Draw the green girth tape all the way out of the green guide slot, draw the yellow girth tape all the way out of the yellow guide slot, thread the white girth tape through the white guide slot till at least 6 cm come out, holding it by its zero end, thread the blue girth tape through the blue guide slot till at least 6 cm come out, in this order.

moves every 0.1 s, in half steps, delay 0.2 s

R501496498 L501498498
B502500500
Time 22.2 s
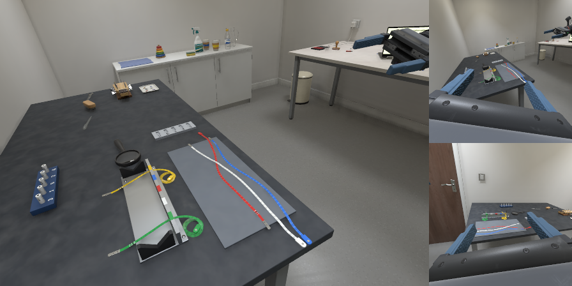C532 R590534388402507480479469593110e698627341 L515540231480507598592537516110e569629105

B507500500
B515500500
B522500500
B528500500
B533500500
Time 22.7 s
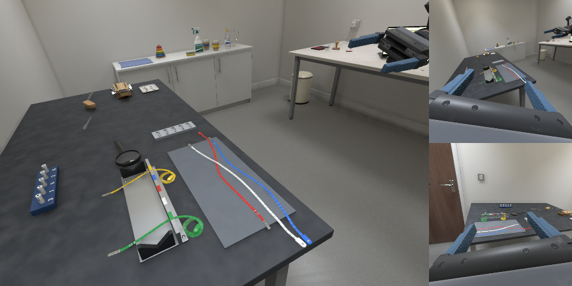C532 R586534391402507480479469593110e695627343 L512539233480507598591537516110e566629107

B538500500
B540500500
B542500500
B543500500
B542500500
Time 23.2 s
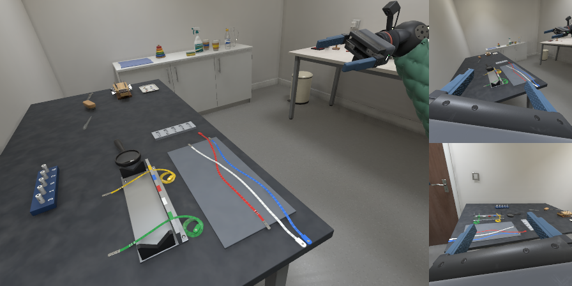C532 R569534402402507480479469593110e679627353 L495540245480507598592537516110e551629117

B539500500
B536500500
B530500500
B525500500
B519500500
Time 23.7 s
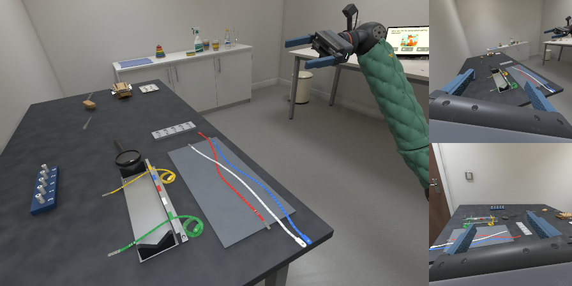C532 R552534414402507480479469593110e661627365 L477540256480507598592537516110e533629129

B511500500
hold
hold
hold
hold
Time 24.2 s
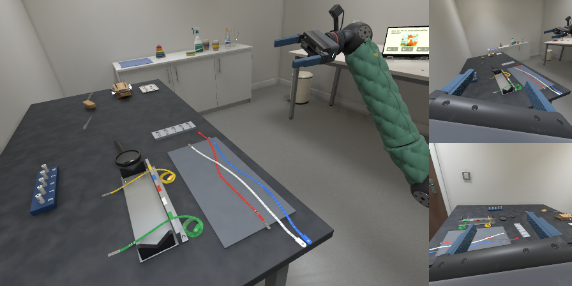C532 R546534417402507480479469593110e654627370 L472540260480507598592537516110e526629134

hold
hold
hold
hold
hold
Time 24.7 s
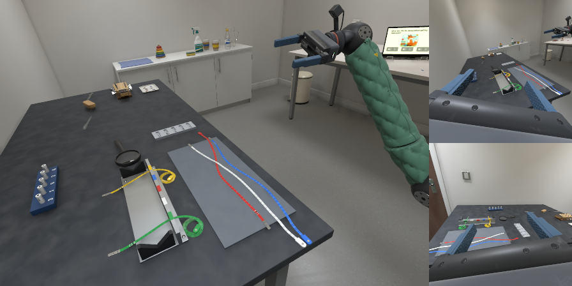C532 R546534418402507480479469593110e654627370 L472540260480507598592537516110e526629134

R496496495
R485496490498498499500
R475494480498496496500
R463490472497496493500
R453488462496494492500
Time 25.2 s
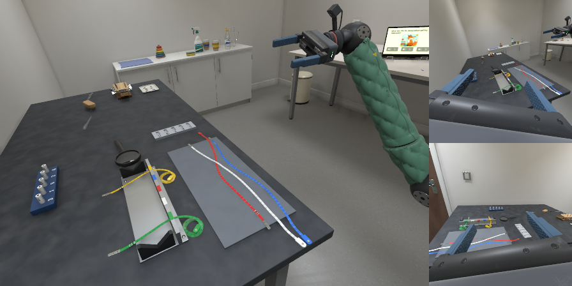C532 R544534416403508479478470593110e653626370 L472540260480507598592537516110e526629134

R443488453494494491500
R434488444494494488500e472474527
R429490438493492485500e470466533
R423492429494492484500e464464534
R423494422495494482500e461462531
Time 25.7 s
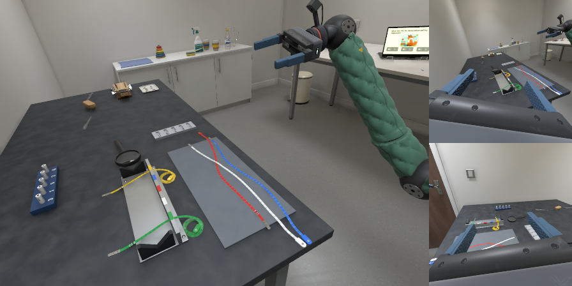C532 R528532404405516473470478593110e647622375 L472540260480507598592537516110e526629134

R423498415495494479500e460458533
R422502409495494479500e459454535
R425510409496496478500e459452535
R430516408497498476500e459448535
R435522408498500474500e457444534
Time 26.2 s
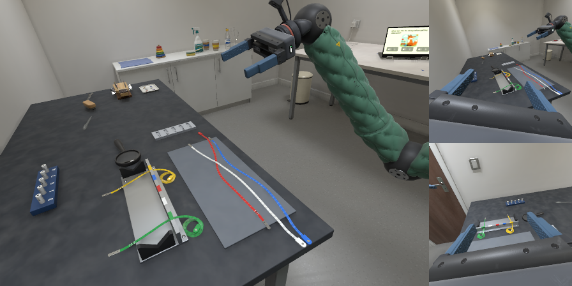C532 R506532382411531466461489591110e638610385 L472540260480507598592537516110e526629134

R441530410498502474500e460442533
R447536415500504476500e466442532
R456542423502506477500e469442530
R465546432502508477500e472444527
R471550441503510478500e473444525
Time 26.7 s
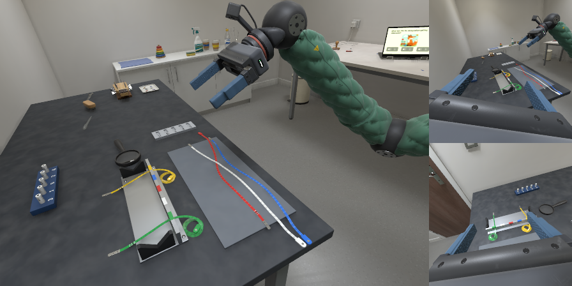C532 R489541358420550467462499592110e628595394 L472540260480507598592537516110e526629134

R478552451505510479500e477446523
R484552460504510481500e481450521
R490552469504510483500e485454519
R494550477506512485500e486456517
R498546482505512486500e487458515
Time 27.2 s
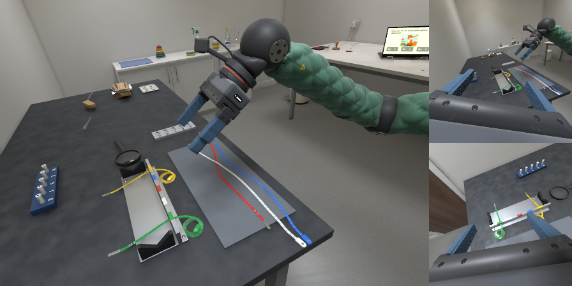C532 R481556343429566477471503596110e622580401 L472540260480507598592537516110e526629134

R500542486504510488500e489464512
R503538492504510491500e490466510
R502530497503508492500e492470509
R504524498502506494500e494482505
R506516499503506495500e493486503
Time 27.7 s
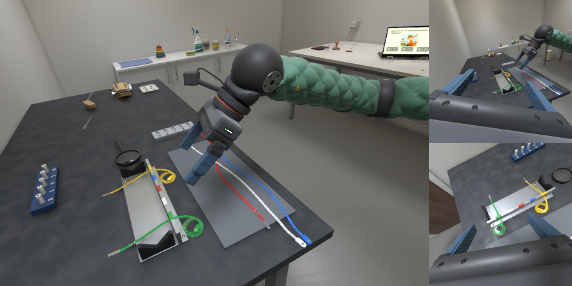C532 R480568339435575487481501598110e619569406 L472540260480507598592537516110e526629134

R504510501e494492501
hold
hold
hold
R503498500
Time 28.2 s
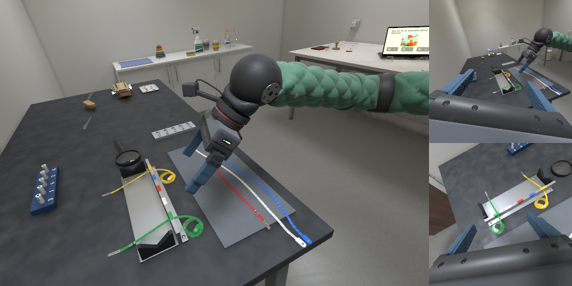C532 R481572339437577490484500599110e619565407 L472540260480507598592537516110e526629134

hold
hold
hold
R504494501
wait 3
R498516496500500500460
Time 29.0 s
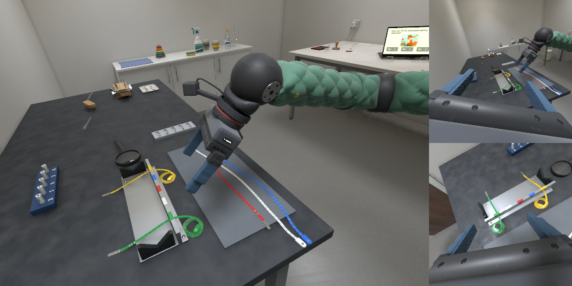C532 R481572339437577490484500599110e619565407 L472540260480507598592537516110e526629134

R493536493500500500460
R489554492500500500460
R485564490500500500460
R488564489500502500460
R489552492500502500464
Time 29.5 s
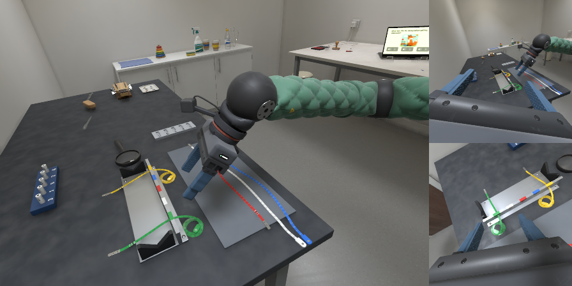C532 R479581338437577490484500599065e618568406 L472540260480507598592537516110e526629134

R492540494
R495532494
R498532496
R497532498
R494530498e496512492
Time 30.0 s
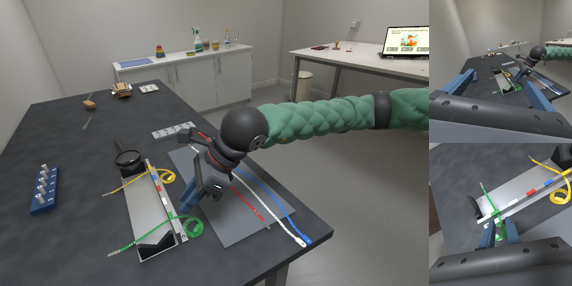C532 R475594336437577491485500599021e617576402 L472540260480507598592537516110e526629134

R495526497
R500514497
hold
R502498501
hold
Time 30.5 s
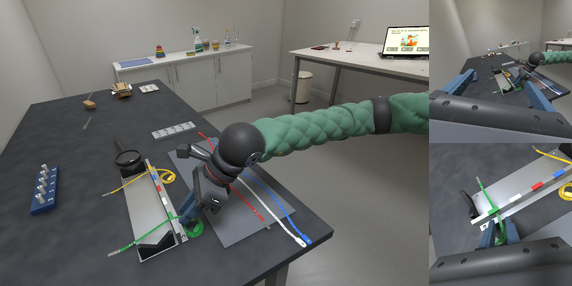C532 R474601335437577491485500599021e617579400 L472540260480507598592537516110e526629134

hold
hold
R503496500500500500478
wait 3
R511492505
R525482513499498502500
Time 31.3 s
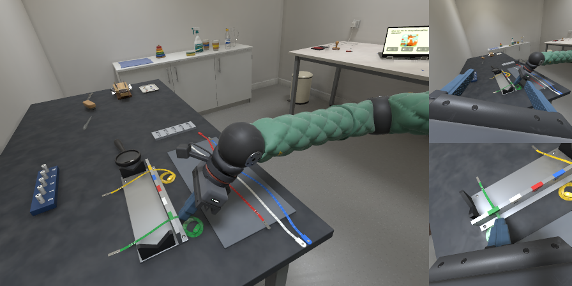C532 R474601335437577491485500599000e617579400 L472540260480507598592537516110e526629134

R541472519499500502500
R551468521
R561464518500504500500
R573460517500506500500
R583456517500506500500
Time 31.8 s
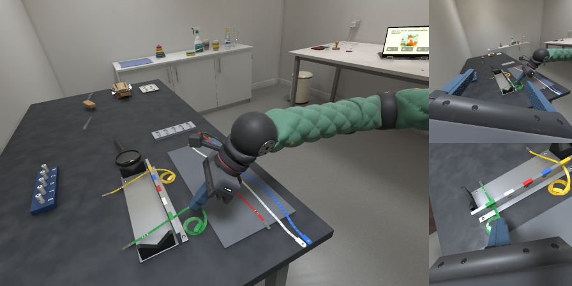C532 R482597339437577490485500599000e625576404 L472540260480507598592537516110e526629134

R585456515500506500500e565468526
R583466499500508500500e556478517
R577482473498512499500e537498506
R561504450500514497500
R537522433501516498500
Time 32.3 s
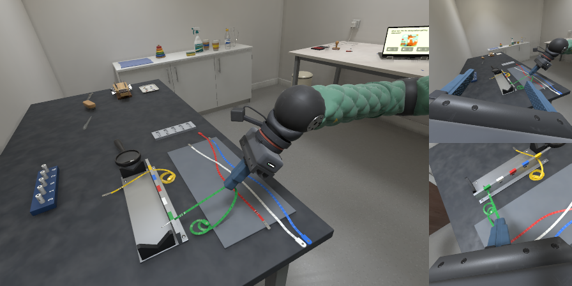C532 R503586342436577495491500600000e642570410 L472540260480507598592537516110e526629134

R518536425500516500500
R511542428500514500500
R508540442500512500500
R507538461
R504538476
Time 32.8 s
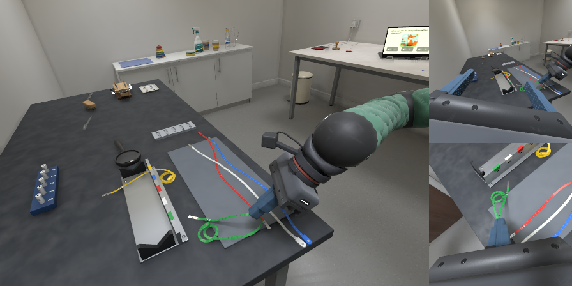C532 R513593325436577503506500600000e637580405 L472540260480507598592537516110e526629134

R502538487e500516490
R501530491
R501512496
hold
hold
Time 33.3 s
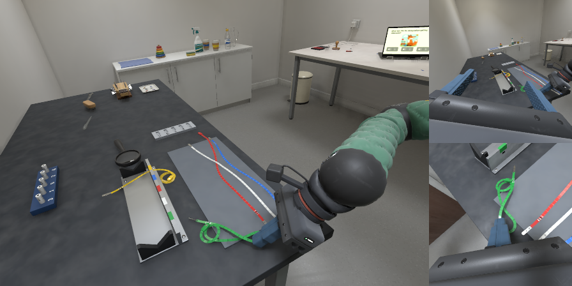C532 R513604318437577505509500600000e636587401 L472540260480507598592537516110e526629134

hold
R503498500500500500522
hold
hold
hold
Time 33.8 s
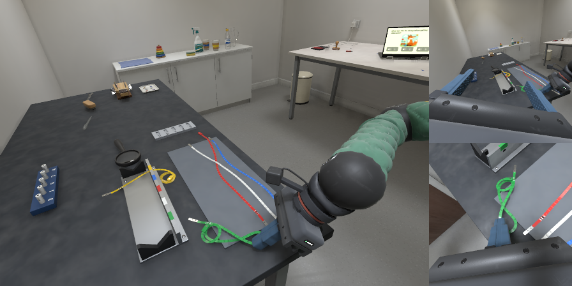C532 R513604318437577505509500600003e635587401 L472540260480507598592537516110e526629134

R502492501
R502474501
R500452503
R492430511
R477424526500498500500
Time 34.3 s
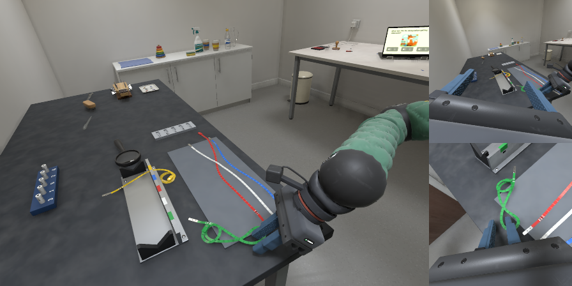C532 R513602318437577505508500600022e635586401 L472540260480507598592537516110e526629134

R457446548500494503500
R440478565500492503500e501470516
R433494575499492502500e501474513
R431498579500492503500e499480509
R432500577500492503500e494484505
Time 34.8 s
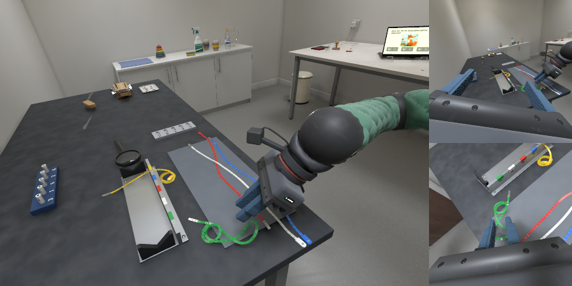C532 R504589327436577503505500600022e631578405 L472540260480507598592537516110e526629134

R432498577500492503500
R432500577499492504500
R431502579499492504500
R432500577500492503500
R431498579500492503500
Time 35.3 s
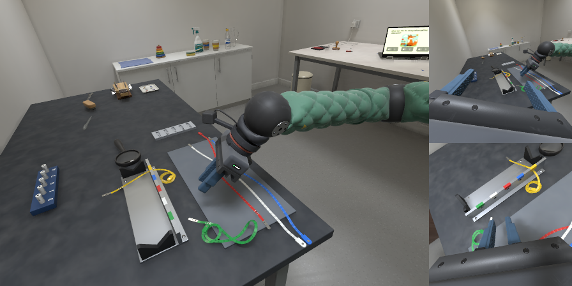C532 R484589349434575498497500600022e629573407 L472540260480507598592537516110e526629134

R431500574500492503500e463488494
R431500574500492503500e459488493
R435498572500492503500e455490491
R442504562500494503500
R456510545500496503500
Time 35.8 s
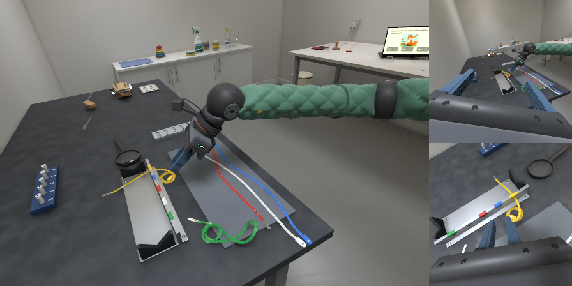C532 R464590370433574492489500599022e621569406 L472540260480507598592537516110e526629134

R472522527
R484530509502498501500
R490534500
R492534497
R495530497
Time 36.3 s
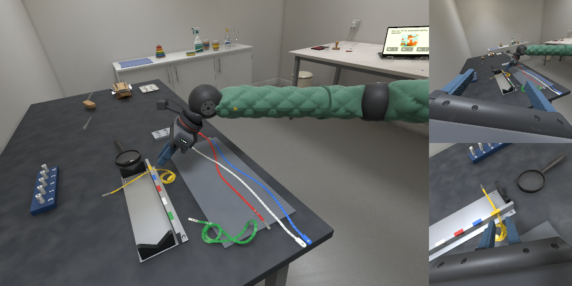C532 R453595380433574489484500599022e614570403 L472540260480507598592537516110e526629134

R498520496
hold
hold
hold
R503498500500500500478
